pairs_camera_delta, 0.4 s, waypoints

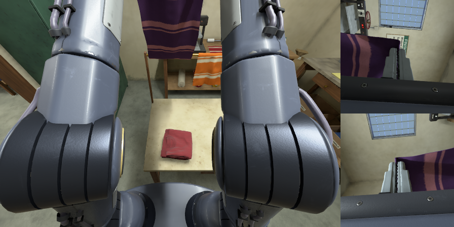R 103 -431 349, -7 -77 64, 0 64 77, 2. L -95 -431 349, 6 -76 64, 1 -64 -77, 2. Base. Head 0 50. Camera 1599, 0 -64 -77

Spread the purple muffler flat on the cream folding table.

R: position x=+0 y=-3 z=-27 rotation rx=+0.1 ry=+0.0 rz=+0.0 grip=-2 | L: position x=+0 y=-3 z=-27 rotation rx=+0.0 ry=+0.1 rz=-0.1 grip=-2 | base forward=+0 left=+0 turn_left=+0.0 | head pan=+0.1 tilt=+0.0
